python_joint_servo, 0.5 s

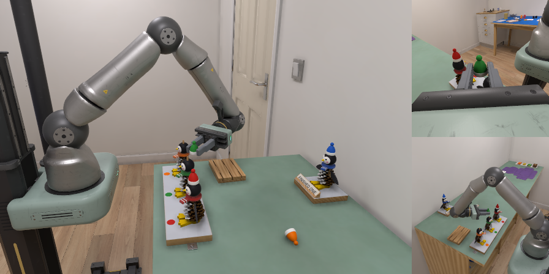R joints -9 44 3 102 -36 111 -18, 396 -53 169, -70 -70 -15, -70 71 0, 26. Torso joints 481. Base. Camera 303 -783 485, 16 92 -35, 99 -17 0
arm.servo_j([-0.157, 0.762, 0.051, 1.786, -0.630, 1.930, -0.309])
arm.gripper.move(0.026)
torso.move(0.481)
base.move(0.000, 0.000, 0.000)

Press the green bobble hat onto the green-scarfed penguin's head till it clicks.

arm.servo_j([-0.196, 0.763, 0.047, 1.836, -0.594, 1.915, -0.268])
arm.gripper.move(0.000)
